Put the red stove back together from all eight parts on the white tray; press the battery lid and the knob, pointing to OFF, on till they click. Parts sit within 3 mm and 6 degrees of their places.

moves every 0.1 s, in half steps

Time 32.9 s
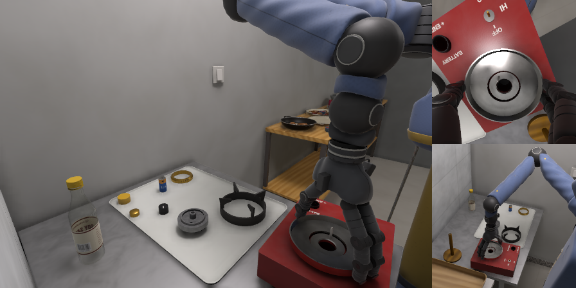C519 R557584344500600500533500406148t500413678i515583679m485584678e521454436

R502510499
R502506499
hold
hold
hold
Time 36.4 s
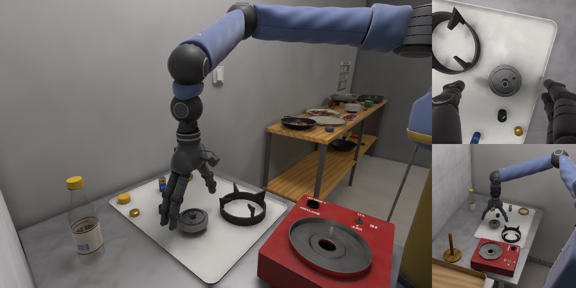C519 R482589384500600500442500419152t500408677i515591678m485591678e524462476

hold
hold
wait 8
R502506500t500504500i500495500m500495500
R502518499t500512500i500487500m500487500
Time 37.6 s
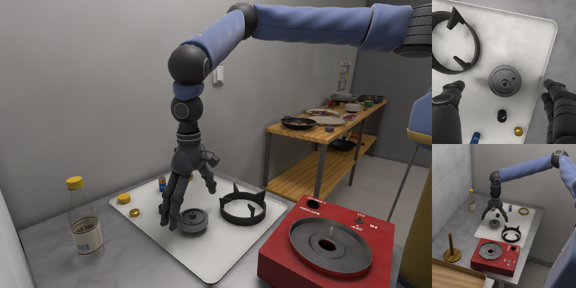C519 R482589384500600500442500419152t500409677i515589678m485590678e524463476

R502530499t500512500i500487500
R502536499t500511500i500488500m500490500e495516486
R502528499t500508500i500488500m500489500e496516491
R502518499t500506500i500488500m500489500e497516495
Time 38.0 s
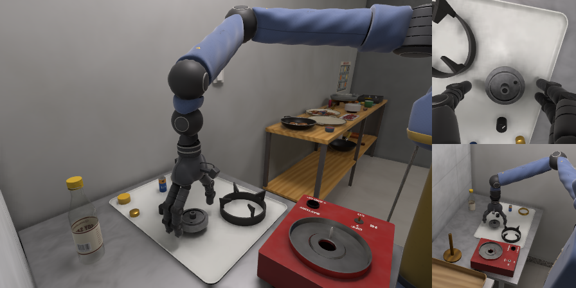C519 R482597384500600500442500419128t500423677i515573678m485575679e523466474

R504512501t500505500i500488500m500489500
R504508499t500506500i500488500m500489500
R502504499t500507500i500495500m500489500
Rt500508500i500495500m500491500
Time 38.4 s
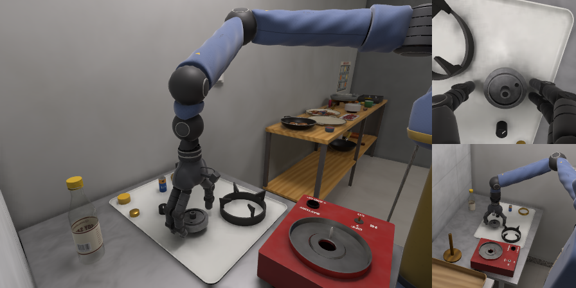C519 R482600384500600500442500419110t500429677i515560678m485563678e523468473

Rt500509500i500496500m500496500
R502496499t500502500i500495500m500496500
Rt500502500i500495500m500496500
Rt500503499i500495500
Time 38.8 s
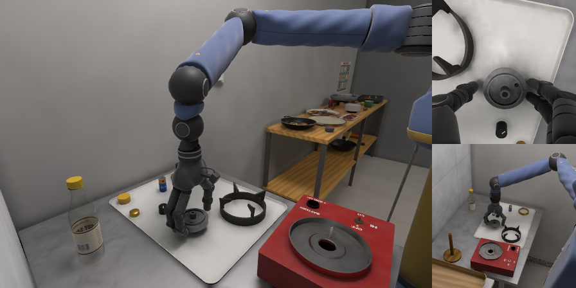C519 R482600384500600500442500419096t500436677i515555678m485555678e523468473

Rt500505499i500495500m500496499
Rt500506500i500495500m500496500
Rt500505500i500495500m500495500
Rt500505500i500495500m500495500
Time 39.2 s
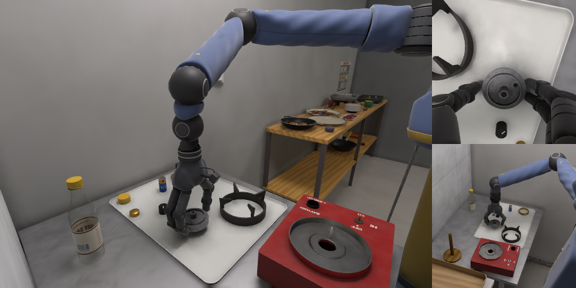C519 R482600384500600500442500419085t500442677i515550678m485551678e523468473

Rt500504500i500495498m500495499
Rt500501500i500497498m500495497
Rt500508500i500495500m500495500
Rt500518499i500489500m500490500
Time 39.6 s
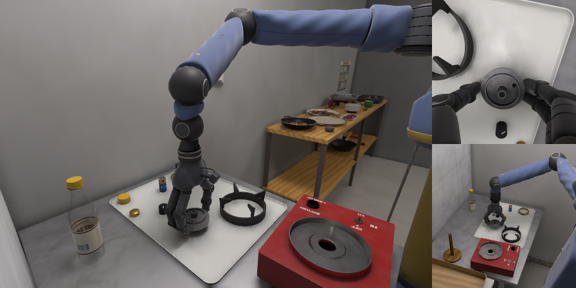C519 R482600384500600500442500419081t500444677i515547677m485548677e523468473

Rt500525497i500484499m500485499
Ri500483498m500483498
Rt500524496i500480497m500480497
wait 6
R502482500
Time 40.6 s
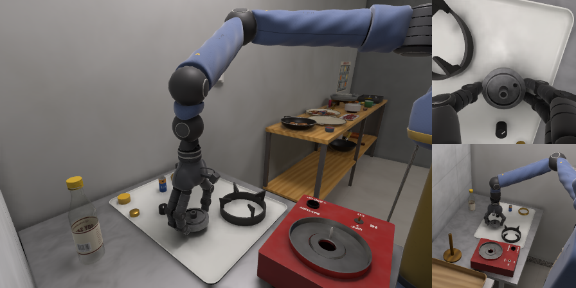C519 R482600384500600500442500419078t500447676i515547678m485548678e523468473

R504466499500498502500
R512446493500490502500
R523430489500480500500e504466501
R540428481502460499500e503458495
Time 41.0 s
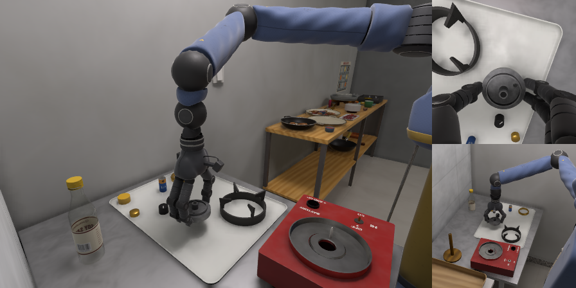C519 R484590383499600499449499414078t500447676i515547678m485548678e524462475

R554434472502442499500e502462490
R560448468500434500500e502464484
R560462468500432500500
R560472468500432498500
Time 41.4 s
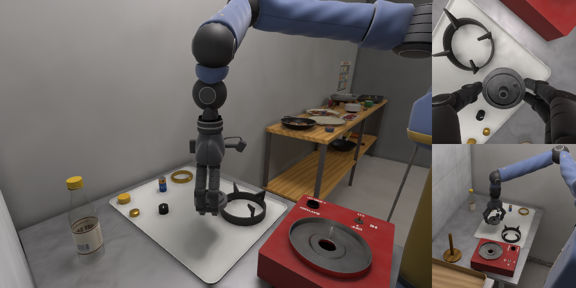C519 R496579376499600500495500400078t500447676i515547678m485548678e525453473

R562478468500432498500
R564480469500430498500e499478473
R564480467500432498500e499476473
R565482465500432500500e498484468
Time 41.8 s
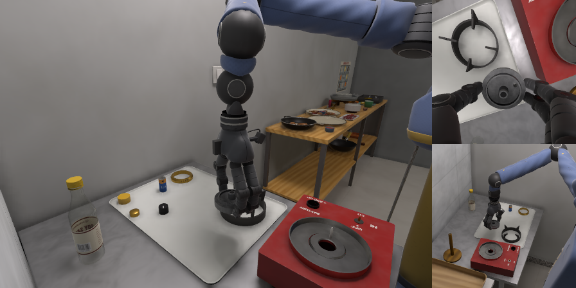C519 R510575369500600500547500411078t500447676i515547678m485548678e525448468

R564484467500432500500e499482473
R564484467500432498500e498482467
R564484467500432498500e499482465
R564486467500432498500e499484465
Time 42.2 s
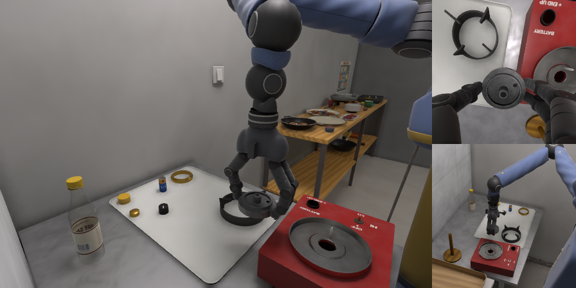C519 R524573361499600500585501448078t500447676i515547678m485548678e525443460

R564486467500432498500e500480467
R564484467498432500500e502484461
R564484467500432500500e501480463
R569486464500432498500e502482453
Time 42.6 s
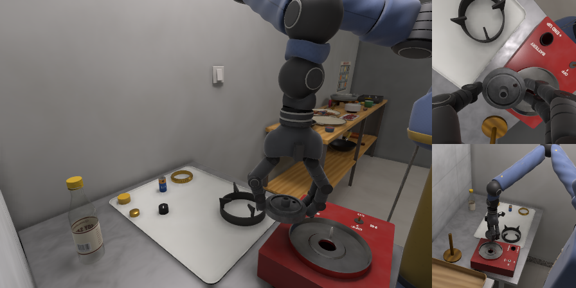C519 R538570354499600500600501499078t500447676i515547678m485548678e525438451

R571486462500438498500e503484449
R569488464500452500500e502488453
R560490468500470500500e501496457
R545494478500484498500e499502471
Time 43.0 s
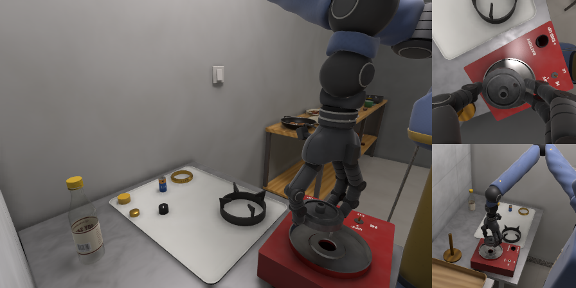C519 R553569346499600500593501536078t500447676i515547678m485548678e526435439

R528498486e500502484
R517500492e501502490
R509500496498500500500
hold
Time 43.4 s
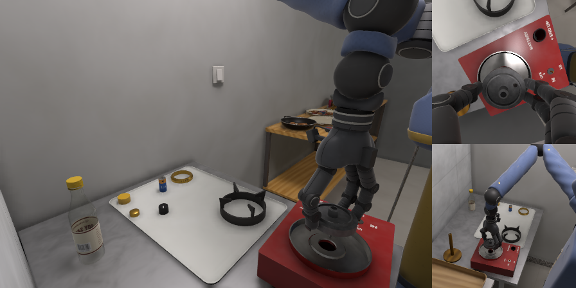C519 R556569344500600500593500538078t500447676i515547678m485548678e526435435

hold
R502496499
hold
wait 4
R502498500
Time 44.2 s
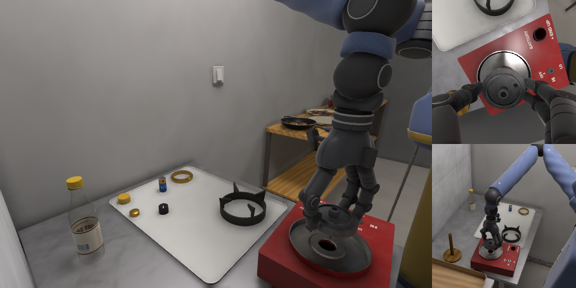C519 R557569344500600500592500538078t500447676i515547678m485548678e526435436

hold
hold
hold
R504506499
R504518501
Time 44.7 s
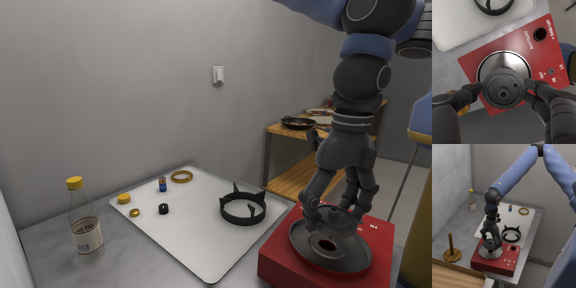C519 R557570344500600499592500538078t500447676i515547678m485548678e526436435

R503526503
R503528503
R504524501
R504518499
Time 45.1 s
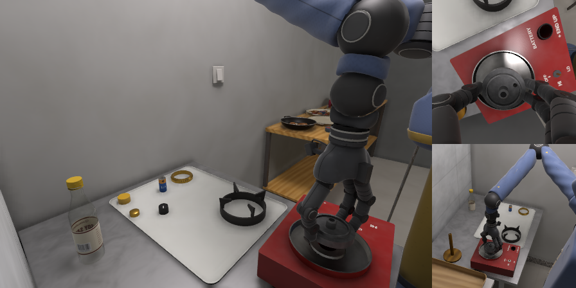C519 R557577344500600500593500538078t500447676i515547678m485548678e524440434

R504516499
R502516499
R502516499e498512493
R502516500e500508494
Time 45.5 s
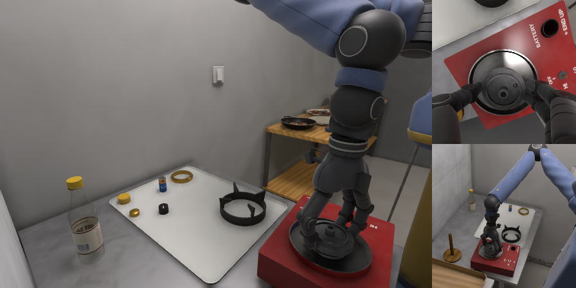C519 R557582344500600500593500538078t500447676i515547678m485548678e524443433

R502514500e499510498
R502508500e499514498
R502500499
hold
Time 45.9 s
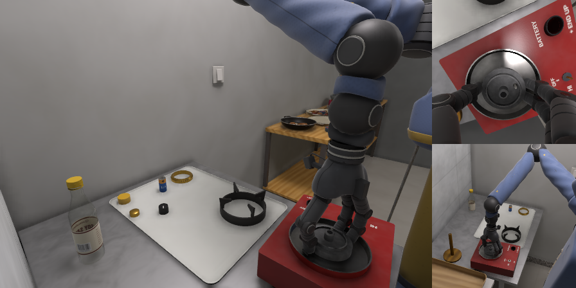C519 R557584344500600500593500538078t500447676i515547678m485548678e523444432

hold
Rt500518498i500485499m500485499
Rt500506500i500495500m500495500
R502496500t500499500i500501500m500501500
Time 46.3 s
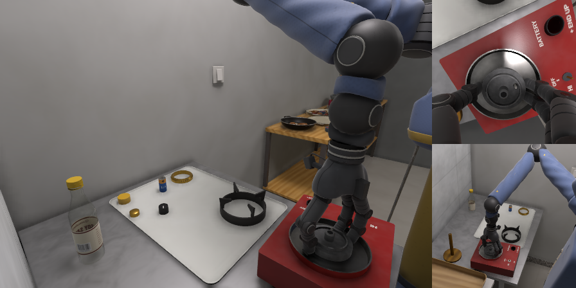C519 R557584344500600499593500538079t500447676i515548678m485549678e523444432

R502494500t500498500i500502500m500502500
R502484499t500497500i500503500m500503500
R502468499t500496500i500504500m500504500
R500450502t500492500i500510500m500508500
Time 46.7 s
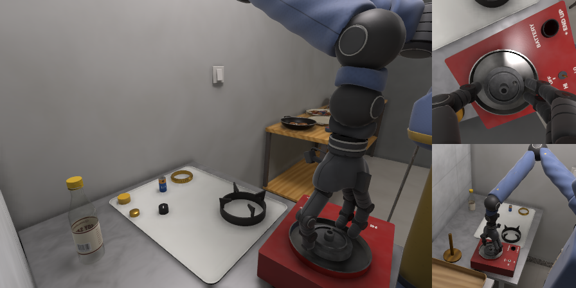C519 R557580344500600499592500538087t500443677i515552678m485553678e524442433

R492440506t500505500i500496500m500496500
R465446516502504500500t500512497i500488492m500488493
R435462529502508500500t500513498i500488496m500488495e504482557
R414482538500512500500t500511492i500488487m500488487e504492567
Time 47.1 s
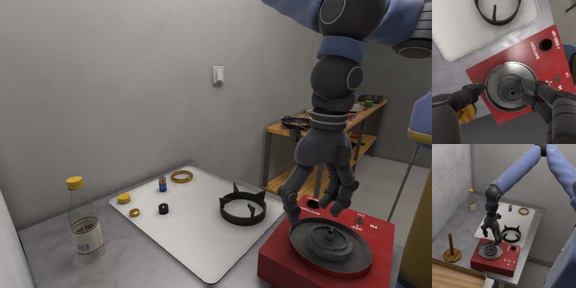C519 R549570348500600500594500535070t500451675i515543673m485544674e525436442

R409500541500518500500t500511489i500489487m500488487
R409510541500522500500t500513485i500490488
R412516540500524500500t500511494i500499501m500499501
R410518539501528502500t500497502i500500498m500500498e498522541
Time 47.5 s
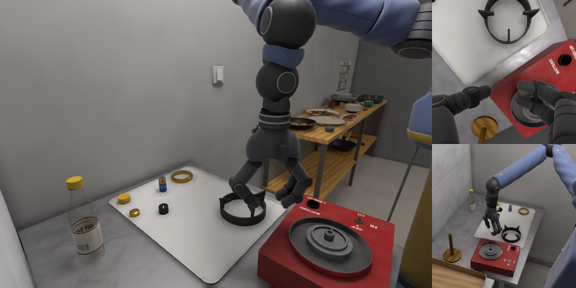C519 R525573359501600499598499517045t500466662i515534664m485534664e525440456

R412520540501528502500t500496501i500499498m500499498e498520532
R412520540501526502500t500497497m500498496e498524532
R414520540500526502500t500504494e499524529
R411520541500526502500t500508494i500496498m500497498
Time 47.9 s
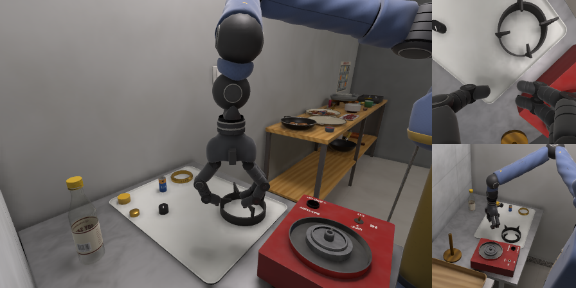C519 R507577367501600500600499499046t500463661i515532660m485532660e525444463

R410516539501526502500t500503498i500500501m500500499
R410518539501526502500t500501500i500498500m500497499e492554523
R410520539500526502500i500502501m500501501
R411522541500528502500
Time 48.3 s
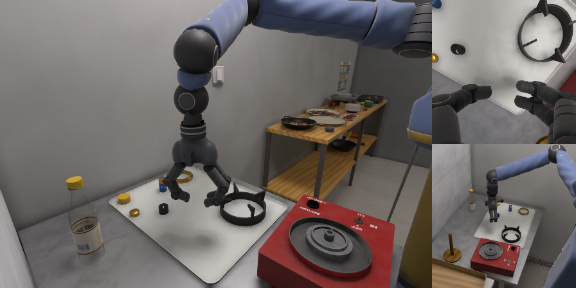C519 R483583377501600500597499476041t500467659i515531660m485531660e524453468

R414518540501528504500
R414518540501526504500
R412516540501526502500
R409518541501526502500e493526480
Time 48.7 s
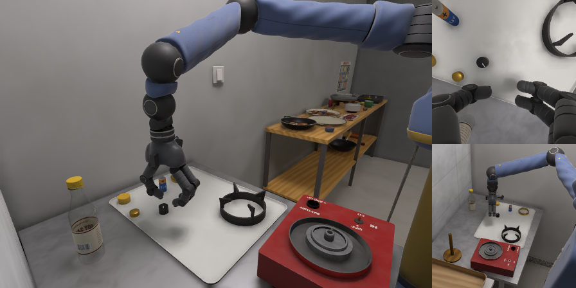C519 R466587385501600500591499459042t500467659i515532660m485532660e523458468

R412520540500524502500e492524473
R412520540500522502500
R415520536501516504500
R426518531501510504500
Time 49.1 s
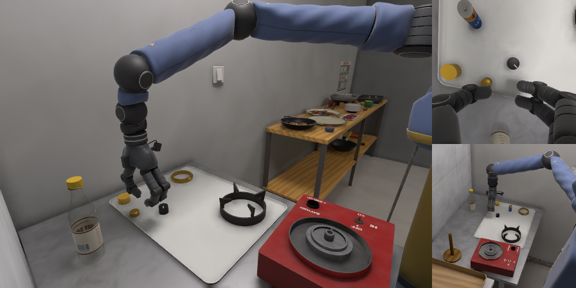C519 R443593396501600500583499444042t500467659i515532660m485532660e521463462

R440516526501506502500
R459512516e493538471
R477510511500502502500e496542484
R491506504
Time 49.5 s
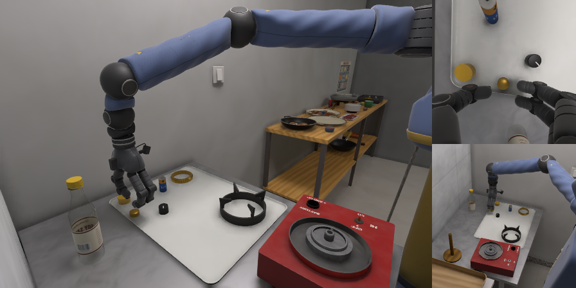C519 R435596399501600500581499442042t500467659i515532660m485532660e520470457

R498502501
R500498498
hold
hold
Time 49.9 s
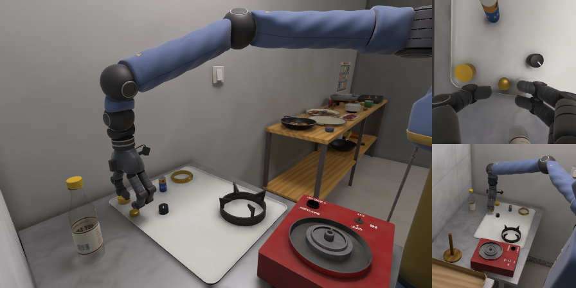C519 R434597399500600500581500442042t500467659i515532660m485532660e520471457

hold
hold
hold
R502494499
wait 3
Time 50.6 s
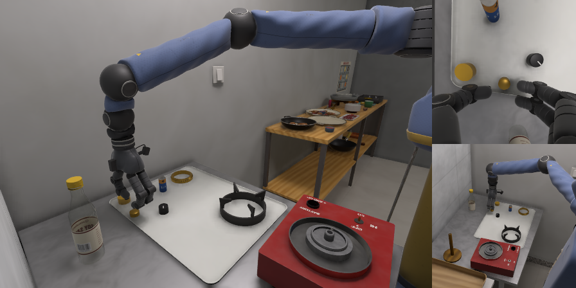C519 R434597399500600500581500442042t500467659i515532660m485532660e520471457

R502506500
R502518499499500498500
R502530499
R502538499
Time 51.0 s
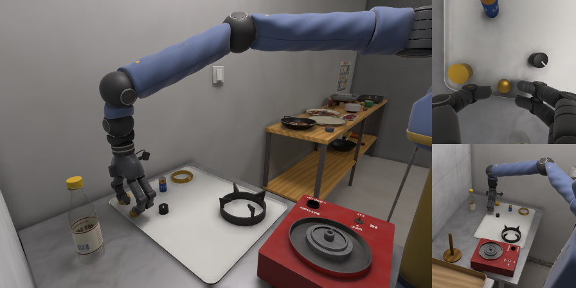C519 R434603399502600499581498442042t500467659i515532660m485532660e520474455

R502532500500500500500
R504520501
R504512501
R504506501
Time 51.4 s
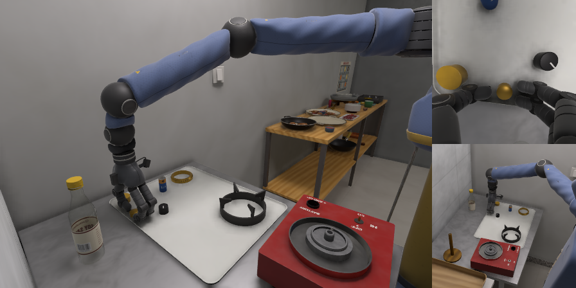C519 R434608399502600499581498442042t500467659i515532660m485532660e520478453

R502502499
R502502499t500505500i500496500m500496500
Rt500506500i500495500m500495500
Ri500495500m500495500
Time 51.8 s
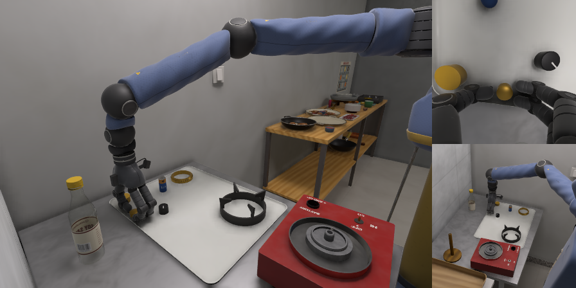C519 R434609399501600499581498442035t500471659i515529660m485528660e520479453

Rt500503500i500495500m500495500
R504498501t500502500i500495500m500495500
Ri500495500m500495500
Rt500502500i500495500m500495500
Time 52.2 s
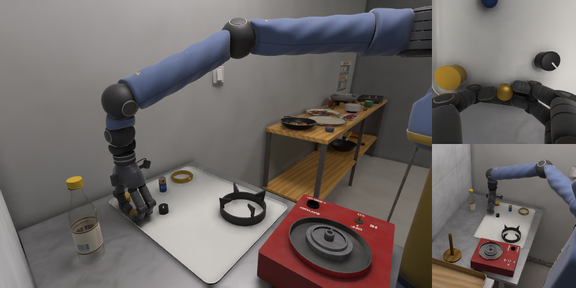C519 R434609399501600499581498442027t500473658i515523660m485523660e520479453

Rt500503500i500495500m500495500
Rt500503500i500495500m500495500
Rt500504500i500495500m500495500
Rt500499500i500498500m500501500
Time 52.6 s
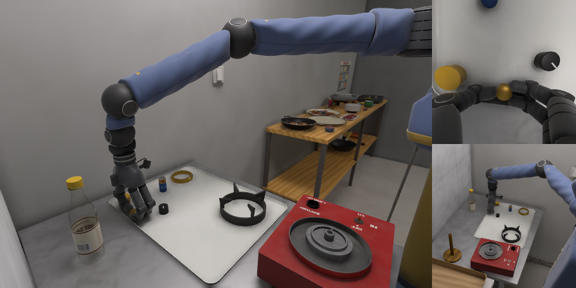C519 R434609399501600499581498442021t500475658i515519660m485519660e520479453

Rt500501499i500499499m500499499
Rt500503498i500498498m500498498
Rt500505498i500497498m500496498
hold
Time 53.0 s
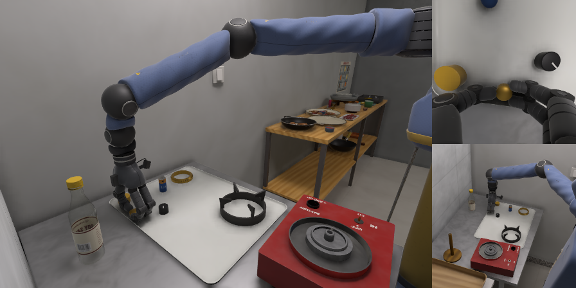C519 R434609399502600499581498442020t500476657i515518660m485519660e520479453

Rt500505499i500496499m500496499
hold
hold
R507486498
R514476495
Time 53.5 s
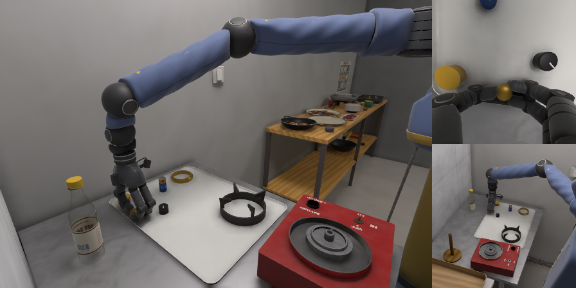C519 R434608399502600499581498442020t500476658i515519660m485519660e520478454

R535468484
R561466472
R580468462500504500500e504480532
R586470460500506498500e503480528
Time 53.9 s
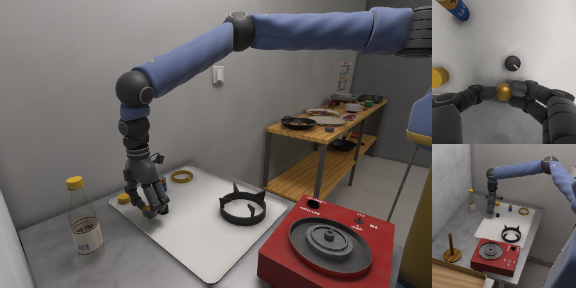C519 R448601392501600499580499440020t500476658i515519660m485519660e521473462

R591470457499506498500e504486524
R592472455499508498500e504488517
R594472456500510498500e503492513
R591472457500510498500
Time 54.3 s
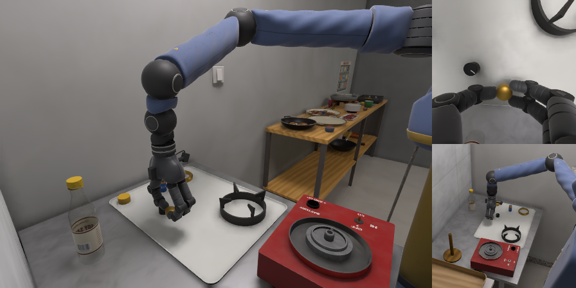C519 R468595383501600499576499435019t500476658i515519660m485519660e522468468

R592472455500510498500
R594472456500508498500
R594472456500508498500
R592472455499510498500e499494489
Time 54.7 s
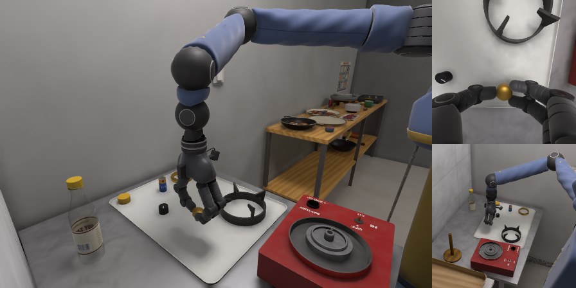C519 R488590373501600499571499430019t500476658i515519660m485519660e523467470

R592472455499510498500e499490489
R592472455500510498500
R591472457500508498500
R592472455500508498500e497474472
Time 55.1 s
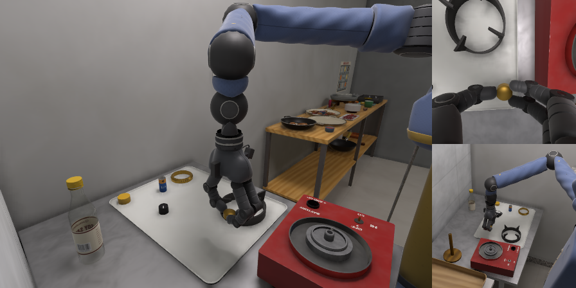C519 R506585364501600498566498425019t500476658i515519660m485519660e522465466

R594472456500510498500e497462462
R592470455500510500500e497472462
R591472457500510498500e496488458
R591474457500508498500e496488458
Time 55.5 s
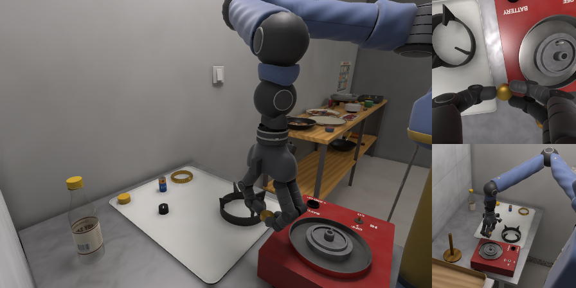C519 R529579353501600498560498420019t500476658i515519660m485519660e521458457

R592474455500506498500e499472446
R589474457500506500500e503458441
R578480462e503470449
R566486469500502498500e500492461
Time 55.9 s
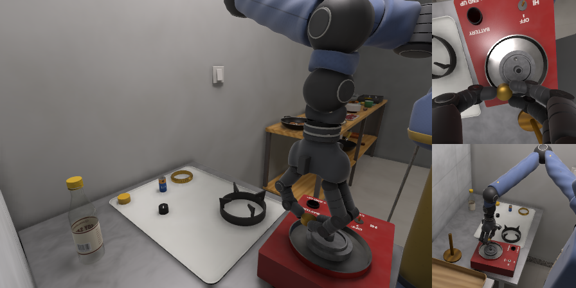C519 R545575345500600498557499418019t500476658i515519660m485519660e522450444

R545492478e498504475
R528496486e500500485
R518500494
R512500495
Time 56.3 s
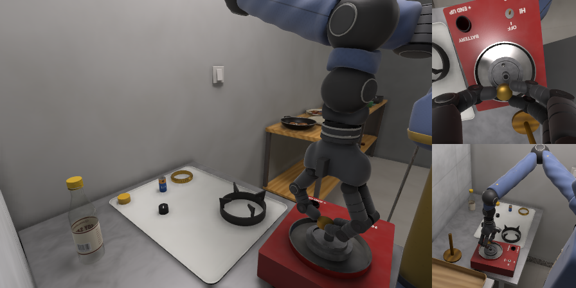C519 R552574342501600499557498418019t500476658i515519660m485519660e522450439

hold
hold
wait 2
Rt500504499i500495497m500495498
R502498500
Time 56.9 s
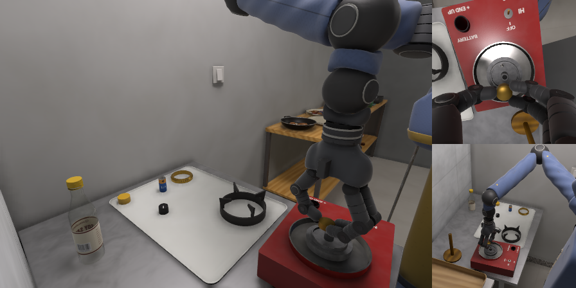C519 R553575341501600498557498418019t500476658i515518660m485519660e522450439

hold
R502498499
R502498499
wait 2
R511504505
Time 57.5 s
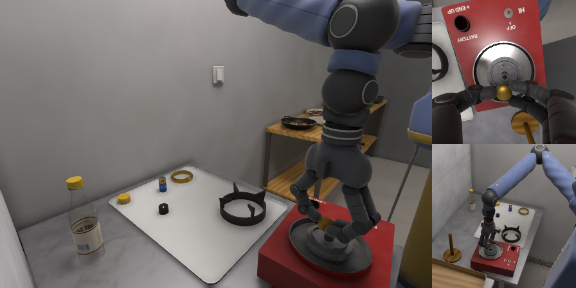C519 R553575341501600498557498418020t500476658i515518660m485518660e522450439

R520512509
R522518512
R520520509
R513520505
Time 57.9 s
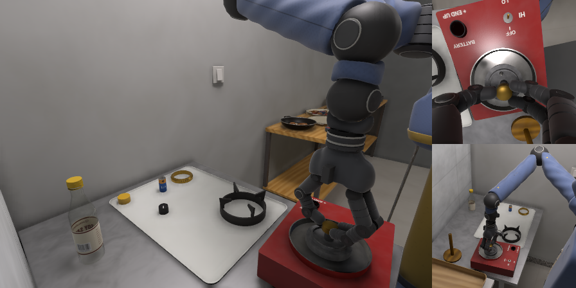C519 R557579344501600498557498418020t500476658i515518660m485518660e521453439

R506516501
R502512500
R502510499
R502504499
